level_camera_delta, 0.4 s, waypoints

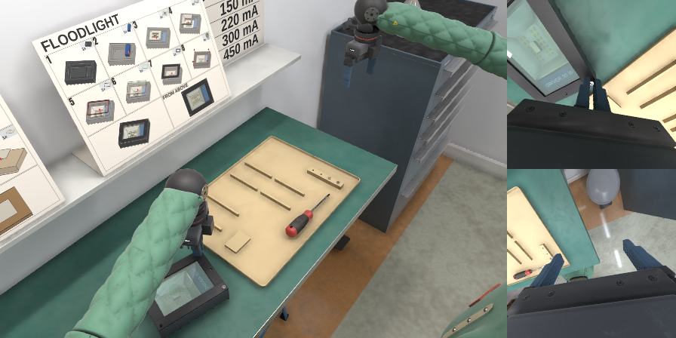R 315 627 1098, 0 100 0, 75 0 67, 110. L -150 800 583, 0 100 0, 13 0 99, 8. Camera 863, -1 68 74, 100 2 0

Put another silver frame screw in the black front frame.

R500500500 L500500500500603500499
